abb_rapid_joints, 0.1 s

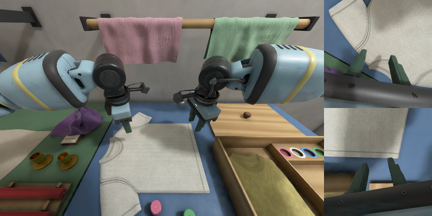R joints 147 32 -104 102 -78 80 -40, 537 -128 74, 11 2 -99, 95 30 12, 40. L joints 135 33 -88 104 93 -94 -1, 529 131 80, 12 2 -99, -94 -31 -12, 47. Torso joints 267. Base. Head 0 38. Camera 242 0 380, 79 0 -61, 0 -100 0
T_ROB_R: MoveAbsJ [146.9,31.9,-104.3,102.1,-78.5,80.1,-39.7], vmax, fine, tool0;
T_ROB_R: g_MoveTo 40.1;
T_ROB_L: MoveAbsJ [135.0,32.8,-87.5,103.6,92.8,-94.3,-0.9], vmax, fine, tool0;
T_ROB_L: g_MoveTo 47.1;
Set_torso [266.9];
Set_base [0.0,0.0,0.0];
Set_head [0.1,37.9];

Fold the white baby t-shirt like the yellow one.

T_ROB_R: MoveAbsJ [146.2,31.1,-105.5,101.6,-79.9,78.7,-32.3], vmax, fine, tool0;
T_ROB_R: g_MoveTo 37.6;
T_ROB_L: MoveAbsJ [133.4,31.9,-88.2,101.7,90.3,-92.4,-9.3], vmax, fine, tool0;
T_ROB_L: g_MoveTo 44.6;
Set_head [0.0,38.0];
